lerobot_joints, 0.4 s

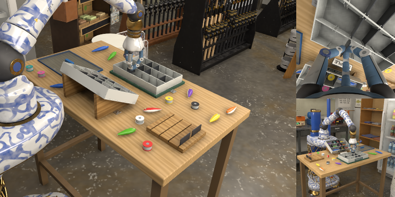R joints -17 48 -22 80 24 56 78, 615 41 61, 1 5 -100, -1 -100 -5, 0, tips 0 -9 147, 6 5 146, -6 5 146. Torso joints 504. Base. Camera -226 -801 647, 64 56 -53, 68 -73 6
{"j1.pos": -16.8, "j2.pos": 48.1, "j3.pos": -22.4, "j4.pos": 79.6, "j5.pos": 23.7, "j6.pos": 56.0, "j7.pos": 78.5, "grip.pos": 0, "thumb_x.pos": 0.0, "thumb_y.pos": -8.7, "thumb_z.pos": 146.7, "index_x.pos": 5.9, "index_y.pos": 4.7, "index_z.pos": 146.1, "middle_x.pos": -5.9, "middle_y.pos": 4.7, "middle_z.pos": 146.2, "t1.pos": 503.9, "forward.pos": 0.0, "left.pos": 0.0, "turn_left.pos": 0.0}

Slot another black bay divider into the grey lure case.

{"j1.pos": -16.6, "j2.pos": 49.3, "j3.pos": -22.0, "j4.pos": 80.1, "j5.pos": 24.2, "j6.pos": 54.3, "j7.pos": 78.0, "grip.pos": 0, "thumb_x.pos": 0.0, "thumb_y.pos": 2.8, "thumb_z.pos": 140.5, "index_x.pos": -7.1, "index_y.pos": -4.2, "index_z.pos": 137.2, "middle_x.pos": 5.3, "middle_y.pos": -3.4, "middle_z.pos": 138.1, "t1.pos": 503.9, "forward.pos": -0.1, "left.pos": 0.0, "turn_left.pos": 0.0}
